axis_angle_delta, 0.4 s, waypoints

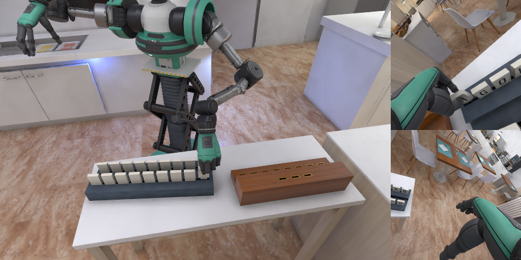R 462 -220 466, 0 0 -100, 100 0 0, 96, tips 15 -12 123, 21 106 124, 4 106 125, -13 107 122, -28 104 102. L 509 406 112, 0 0 -100, -91 -42 0, 1, tips 15 -34 124, 16 -56 126, 6 -43 72, -10 -40 64, -21 -39 58. Base. Camera 985 608 731, -69 -33 -64, -40 92 -4

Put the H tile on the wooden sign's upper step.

right position: 0.0 0.0 0.0
left position: -1.7 4.9 6.6; rotation: 0.02 0.03 1.00 1.5; gripper: 0.0; thumb: 0.1 -1.4 -0.4; index: 0.2 1.4 -0.4; middle: 0.0 0.0 -0.4; ring: 0.0 0.0 -0.4; little: 0.1 -0.1 -0.3
base: 0.0 0.0 0.0
